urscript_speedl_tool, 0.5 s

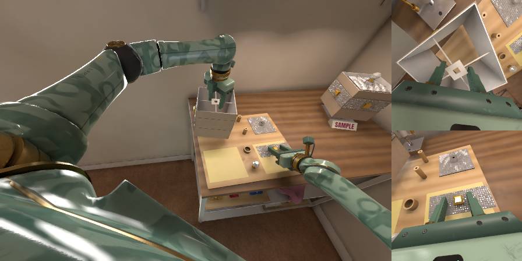R 360 542 340, -12 58 81, 99 -1 15, 46. L 86 391 477, 1 100 4, 64 3 -77, 50. Base. Camera 571, 0 77 63, 100 0 0

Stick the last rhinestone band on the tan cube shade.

speedl(in_tool([-0.003, 0.001, 0.011, 0.00, 0.00, -0.01]), a=5) # right
rq_move(255) # right
speedl(in_tool([0.000, -0.001, 0.000, 0.05, 0.03, -1.34]), a=5) # left
rq_move(162) # left
set_base([0.000, 0.000, 0.000])
